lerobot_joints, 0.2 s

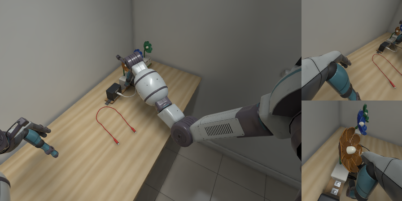R joints 56 0 22 82 -28 -96 73, 813 -439 45, 26 28 -92, -6 -95 -30, 12, tips 24 35 133, 26 81 135, 9 54 93. L joints 89 42 -70 83 89 -62 22, 804 132 180, -33 -33 -88, -90 38 20, 119, tips 22 14 152, 30 -130 154, 6 -130 154. Torso joints 495. Base. Camera 309 264 795, 31 -62 -72, -88 -48 4
{"right_j1.pos": 56.1, "right_j2.pos": 0.3, "right_j3.pos": 21.8, "right_j4.pos": 81.8, "right_j5.pos": -28.0, "right_j6.pos": -96.0, "right_j7.pos": 72.5, "right_grip.pos": 10, "right_thumb_x.pos": 23.9, "right_thumb_y.pos": 35.2, "right_thumb_z.pos": 133.4, "right_index_x.pos": 25.9, "right_index_y.pos": 81.2, "right_index_z.pos": 135.2, "right_middle_x.pos": 8.5, "right_middle_y.pos": 54.2, "right_middle_z.pos": 92.7, "left_j1.pos": 89.3, "left_j2.pos": 42.4, "left_j3.pos": -69.6, "left_j4.pos": 83.2, "left_j5.pos": 88.6, "left_j6.pos": -61.7, "left_j7.pos": 22.1, "left_grip.pos": 100, "left_thumb_x.pos": 21.5, "left_thumb_y.pos": 13.6, "left_thumb_z.pos": 151.9, "left_index_x.pos": 29.9, "left_index_y.pos": -129.6, "left_index_z.pos": 153.6, "left_middle_x.pos": 5.8, "left_middle_y.pos": -130.1, "left_middle_z.pos": 154.5, "t1.pos": 494.5, "forward.pos": 0.0, "left.pos": 0.0, "turn_left.pos": 0.0}

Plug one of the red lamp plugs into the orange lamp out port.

{"right_j1.pos": 55.7, "right_j2.pos": 0.3, "right_j3.pos": 22.0, "right_j4.pos": 84.3, "right_j5.pos": -27.9, "right_j6.pos": -97.8, "right_j7.pos": 71.2, "right_grip.pos": 10, "right_thumb_x.pos": 24.1, "right_thumb_y.pos": 34.9, "right_thumb_z.pos": 133.4, "right_index_x.pos": 25.9, "right_index_y.pos": 81.1, "right_index_z.pos": 135.3, "right_middle_x.pos": 8.6, "right_middle_y.pos": 54.7, "right_middle_z.pos": 92.5, "left_j1.pos": 89.3, "left_j2.pos": 42.5, "left_j3.pos": -69.6, "left_j4.pos": 83.3, "left_j5.pos": 88.6, "left_j6.pos": -61.7, "left_j7.pos": 22.2, "left_grip.pos": 100, "left_thumb_x.pos": 21.5, "left_thumb_y.pos": 13.6, "left_thumb_z.pos": 151.9, "left_index_x.pos": 29.9, "left_index_y.pos": -129.6, "left_index_z.pos": 153.6, "left_middle_x.pos": 5.8, "left_middle_y.pos": -130.1, "left_middle_z.pos": 154.5, "t1.pos": 494.6, "forward.pos": 0.0, "left.pos": -0.1, "turn_left.pos": 0.0}
